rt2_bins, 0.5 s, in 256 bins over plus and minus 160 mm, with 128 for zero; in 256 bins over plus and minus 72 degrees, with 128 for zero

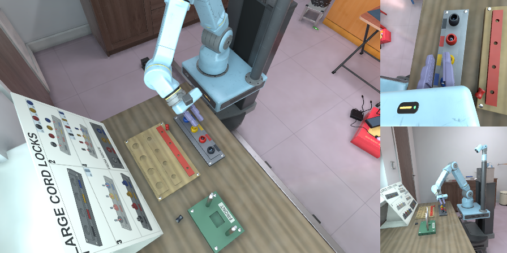R 415 342 55, -22 79 -57, 96 26 -1, 18. Base. Camera 682 671 695, -32 -43 -85, -83 55 4

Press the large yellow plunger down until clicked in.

0 128 128 125 128 128 128 190 128 128 128
